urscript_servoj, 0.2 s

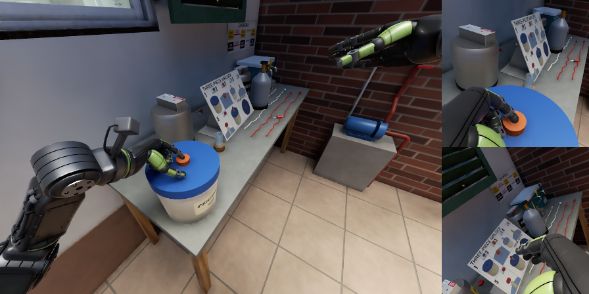R joints -11 103 49 110 -78 49 -93, 466 -289 452, 44 79 -43, 88 -47 3, 96, tips 15 -12 123, 21 106 124, 4 106 125, -13 107 122, -28 104 102. L joints 47 34 -26 138 50 -95 87, 416 71 211, 12 -67 -73, -99 -15 -3, 30, tips 15 -17 124, 17 -79 125, 6 -44 74, -10 -40 66, -22 -39 59. Torso joints 309. Base. Head -5 38. Camera 104 -9 510, 78 -7 -62, -9 -100 0
servoj([-0.1931, 1.7976, 0.8549, 1.9180, -1.3619, 0.8616, -1.6184]) # right
rq_move(0) # right
set_thumb([0.015, -0.012, 0.123]) # right
set_index([0.021, 0.106, 0.124]) # right
set_middle([0.004, 0.106, 0.125]) # right
set_ring([-0.013, 0.107, 0.122]) # right
set_little([-0.028, 0.104, 0.102]) # right
servoj([0.8290, 0.5858, -0.4466, 2.4136, 0.8670, -1.6595, 1.5122]) # left
rq_move(176) # left
set_thumb([0.015, -0.017, 0.124]) # left
set_index([0.017, -0.079, 0.125]) # left
set_middle([0.006, -0.044, 0.074]) # left
set_ring([-0.010, -0.040, 0.066]) # left
set_little([-0.022, -0.039, 0.059]) # left
set_torso([0.309])
set_base([0.000, 0.000, 0.0000])
set_head([-0.0883, 0.6686])

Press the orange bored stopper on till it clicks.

servoj([-0.1925, 1.7990, 0.8555, 1.9169, -1.3608, 0.8622, -1.6184]) # right
servoj([0.8824, 0.5648, -0.4496, 2.3861, 0.9160, -1.7131, 1.5283]) # left
rq_move(180) # left
set_index([0.013, -0.076, 0.125]) # left
set_ring([-0.010, -0.040, 0.065]) # left
set_little([-0.021, -0.039, 0.059]) # left
set_base([0.000, 0.000, -0.0003])
